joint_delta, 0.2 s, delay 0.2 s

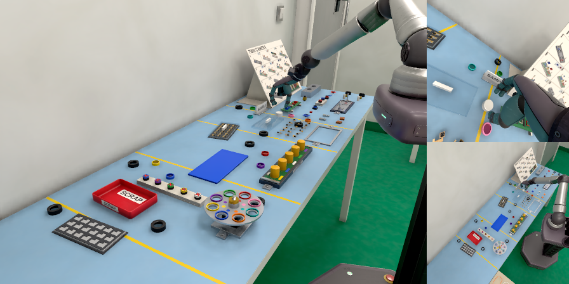R joints 88 72 42 77 -50 15 -6, 410 -525 57, 0 0 -100, 87 -50 0, 44, tips 15 18 124, 23 76 125, 6 76 125, -10 40 66, -21 39 60. Torso joints 759. Base. Camera 420 962 517, 18 -90 -41, -98 -19 0

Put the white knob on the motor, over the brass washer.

R490519487489496485500501t500500500i500500500m500500500r499500500l500500500
